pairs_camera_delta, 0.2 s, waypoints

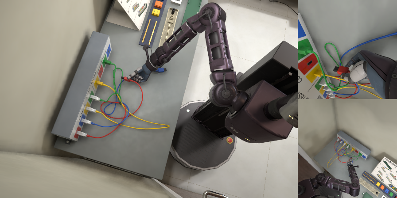R -95 -98 1108, -86 49 -15, -1 28 96, 7, tips 12 26 104, 13 54 105, 6 38 53, -9 36 47, -18 35 43. Base. Camera 1915, 6 -27 -96

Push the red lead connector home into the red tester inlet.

position x=-41 y=-8 z=+7 rotation rx=+0.3 ry=-2.3 rz=+0.4 grip=-7 thumb thumb_x=+4 thumb_y=+30 thumb_z=-15 index index_x=+6 index_y=-30 index_z=-15 middle middle_x=+0 middle_y=+0 middle_z=+0 ring ring_x=+0 ring_y=+0 ring_z=+0 little little_x=+0 little_y=+0 little_z=+0
